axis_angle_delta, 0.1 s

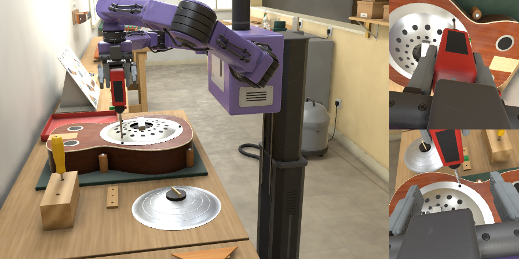R 461 21 258, 0 87 -50, 100 0 0, 94. L 461 118 279, 1 0 -100, 100 0 1, 46. Base. Camera 439 1378 552, -15 -93 -32, -99 17 -2

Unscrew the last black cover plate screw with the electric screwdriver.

right position: 0.0 0.0 0.0
left position: -0.1 0.0 -0.8; gripper: 3.6
base: 0.0 0.0 0.0
